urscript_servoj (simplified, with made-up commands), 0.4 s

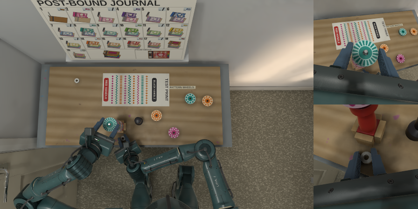R joints 77 -10 -98 98 31 -80 -95, 396 207 31, 63 35 -70, 49 -87 0, 22. L joints 96 67 -59 124 87 -81 -145, 453 221 299, 66 -29 -69, -41 -91 0, 52. Torso joints 252. Base. Camera 411 47 1185, 13 -1 -99, -1 -100 1
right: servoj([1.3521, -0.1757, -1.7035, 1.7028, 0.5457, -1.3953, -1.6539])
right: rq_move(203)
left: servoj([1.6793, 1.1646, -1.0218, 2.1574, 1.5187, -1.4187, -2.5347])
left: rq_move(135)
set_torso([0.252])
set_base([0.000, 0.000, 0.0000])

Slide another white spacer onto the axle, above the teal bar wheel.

right: servoj([1.3523, -0.1739, -1.7039, 1.7015, 0.5466, -1.3914, -1.6564])
right: rq_move(255)
left: servoj([1.6139, 1.2041, -1.0409, 2.2112, 1.4692, -1.3539, -2.5235])
left: rq_move(100)
